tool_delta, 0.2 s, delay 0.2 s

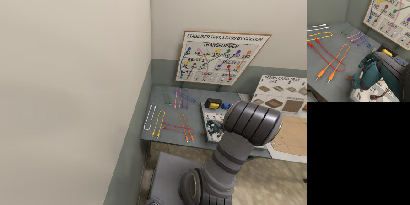R 356 634 298, -32 94 -8, 7 10 99, 13, tips 14 21 91, 15 57 91, 5 36 62. Base. Camera 765, 0 77 64, 100 0 0

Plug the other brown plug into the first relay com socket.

R481507530493456471499t500500499i500500500 B500500500
